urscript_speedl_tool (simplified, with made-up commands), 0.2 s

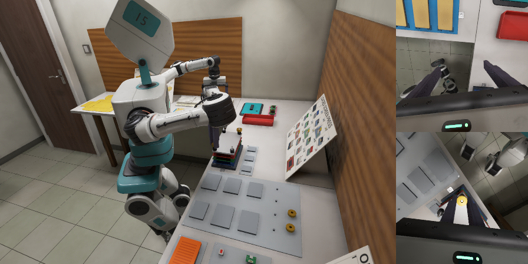R 27 584 880, 0 100 0, -43 1 90, 27. L 63 536 1261, 0 100 0, 99 0 -13, 122. Base. Camera 1516, -5 50 86, 100 9 0

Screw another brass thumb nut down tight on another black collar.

right: speedl(in_tool([0.000, 0.000, 0.000, 0.00, 0.01, 2.03]), a=5)
right: rq_move(224)
left: speedl(in_tool([0.000, 0.000, 0.000, 0.00, 0.00, 0.00]), a=5)
left: rq_move(13)
set_base([0.000, 0.000, 0.00])
